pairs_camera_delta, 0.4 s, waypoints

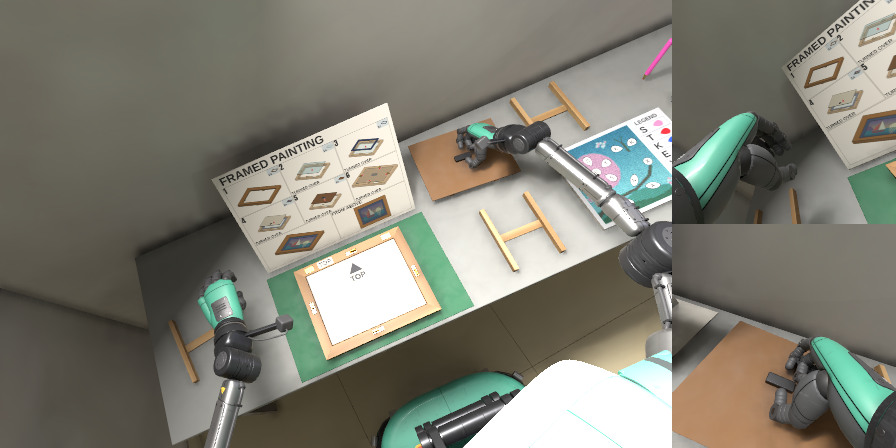R 337 -181 1101, -20 48 85, -28 -86 42, 17, tips 17 25 106, 17 70 107, 6 43 74, -10 40 66, -22 39 60. L -221 139 905, -8 -3 100, 47 88 6, 20, tips 15 -29 125, 21 -64 125, 4 -64 125, -12 -65 121, -27 -67 109. Base. Camera 1009, -15 -39 -91

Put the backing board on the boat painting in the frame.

R: position x=+2 y=+5 z=+13 rotation rx=+0.5 ry=+0.0 rz=+0.0 grip=+1 thumb thumb_x=+0 thumb_y=+0 thumb_z=+0 index index_x=+0 index_y=+0 index_z=+0 middle middle_x=+0 middle_y=+0 middle_z=-1 ring ring_x=+0 ring_y=+0 ring_z=+0 little little_x=+1 little_y=-1 little_z=+0 | L: position x=+0 y=+0 z=-1 thumb thumb_x=+0 thumb_y=+0 thumb_z=+0 index index_x=+0 index_y=+0 index_z=+0 middle middle_x=+0 middle_y=+0 middle_z=+0 ring ring_x=+0 ring_y=-1 ring_z=+0 little little_x=+0 little_y=+0 little_z=+0 | base forward=+0 left=+0 turn_left=+0.0
